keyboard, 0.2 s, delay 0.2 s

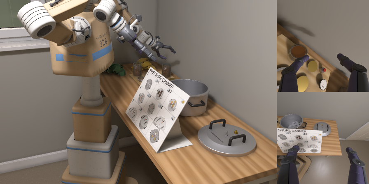R 35 334 1120, 65 74 16, 34 -9 -94, 126, tips 0 -74 146, 0 74 147. L 226 603 2025, 78 59 21, 60 -62 -51, 78, tips 0 48 147, 0 -47 147. Base. Camera 801, 1 40 91, 100 -1 0

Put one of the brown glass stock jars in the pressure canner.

L> f20 w22 i11 e4 j7 x1
